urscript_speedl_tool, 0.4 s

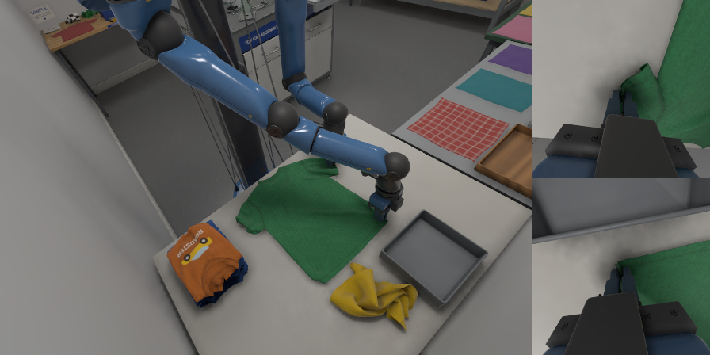R 247 781 414, 1 100 -9, -78 -5 -62, 9. L 126 782 666, -4 100 -3, -79 -5 -62, 9. Base. Camera 796, -13 78 61, 99 16 0

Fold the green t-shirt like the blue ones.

speedl(in_tool([-0.001, 0.013, 0.000, 0.00, 0.00, 0.00]), a=5) # right
rq_move(246) # right
speedl(in_tool([-0.001, 0.014, 0.001, 0.00, 0.01, 0.00]), a=5) # left
rq_move(245) # left
set_base([0.000, 0.000, 0.000])
